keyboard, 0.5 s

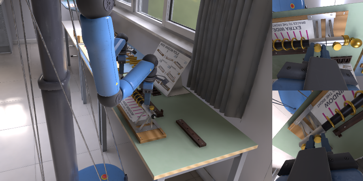R 85 626 1078, 0 100 0, 13 0 99, 24. L -74 624 1464, 0 100 0, -12 0 99, 24. Base. Camera 781, 2 46 89, 100 -4 0

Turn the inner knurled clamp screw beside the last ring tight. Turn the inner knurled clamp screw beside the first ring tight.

R> e57 x8 L> e57 x7
